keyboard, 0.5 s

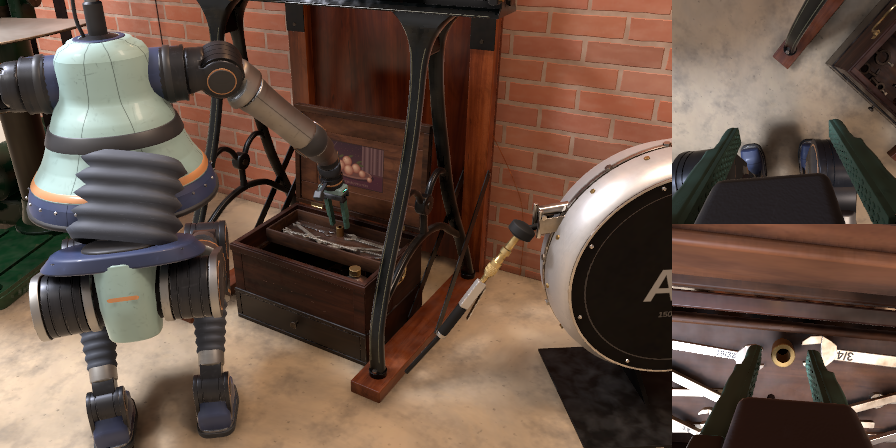R -24 924 1809, 12 98 14, 83 -2 -55, 40. L -499 611 1669, 0 100 0, 98 0 19, 80. Camera 1182, -2 46 89, 100 4 0

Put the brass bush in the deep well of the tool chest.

R> f14 w1
